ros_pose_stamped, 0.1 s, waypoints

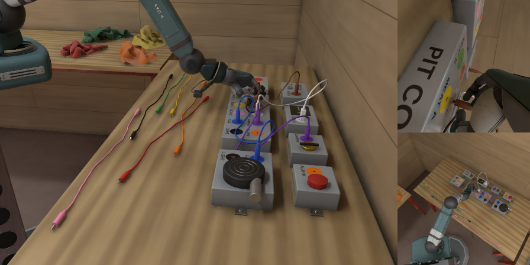R 626 -451 62, 19 -82 -53, 98 18 7, 10, tips 17 29 106, 17 65 108, 6 43 72. Base. Camera -119 -1151 481, 53 71 -46, 81 -59 0
pose: {position: {x: 0.6259, y: -0.4508, z: 0.0618}, orientation: {x: 0.574, y: 0.662, z: -0.285, w: 0.389}}
gripper: {position: 0.0104}
thumb: {thumb_x: 0.0167, thumb_y: 0.0290, thumb_z: 0.1061}
index: {index_x: 0.0174, index_y: 0.0655, index_z: 0.1077}
middle: {middle_x: 0.0065, middle_y: 0.0432, middle_z: 0.0715}
base: {forward: 0.0000, left: 0.0000, turn_left: 0.000}

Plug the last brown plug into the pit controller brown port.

pose: {position: {x: 0.6260, y: -0.4508, z: 0.0654}, orientation: {x: 0.574, y: 0.660, z: -0.286, w: 0.392}}
gripper: {position: 0.0112}
thumb: {thumb_x: 0.0175, thumb_y: 0.0290, thumb_z: 0.1063}
index: {index_x: 0.0174, index_y: 0.0645, index_z: 0.1077}
middle: {middle_x: 0.0065, middle_y: 0.0439, middle_z: 0.0733}
base: {forward: -0.0003, left: 0.0000, turn_left: 0.000}
